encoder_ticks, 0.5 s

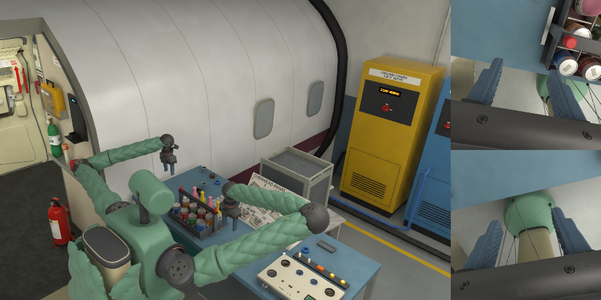R joints 126 38 -111 135 112 -73 88, 499 -63 240, 0 0 -100, 0 -100 0, 60. L joints 91 86 -75 119 97 -102 34, 581 543 258, 4 0 -100, 0 -100 0, 54. Torso joints 660. Base. Camera -604 -1103 1447, 63 62 -46, 71 -70 3
3485,2479,785,3579,3324,1218,3048,60,3088,3024,1198,3400,3151,882,2436,54,660,0,0,2048

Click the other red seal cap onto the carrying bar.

3485,2479,785,3579,3324,1218,3048,60,3093,3026,1207,3380,3165,847,2418,60,660,0,0,2048
